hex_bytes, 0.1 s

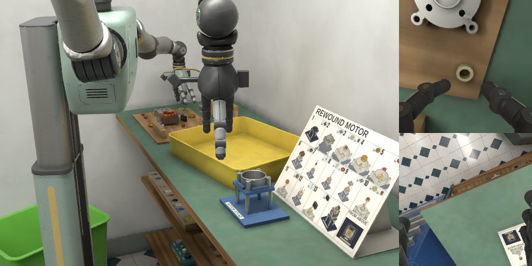R 28 349 991, 0 100 0, 0 0 100, 126, tips 0 -75 145, 23 74 147, 0 74 147, -23 74 147. L -108 663 2431, 0 100 1, -47 -1 88, 34, tips 0 27 145, 23 -103 129, 0 -25 146, -23 -102 129. Base. Camera 1528, -1 32 95, 100 3 0

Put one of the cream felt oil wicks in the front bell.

800800800800800800000800800800800800800800800800800800800800800800800800800BB9800800800800800800800800800800800800800800800
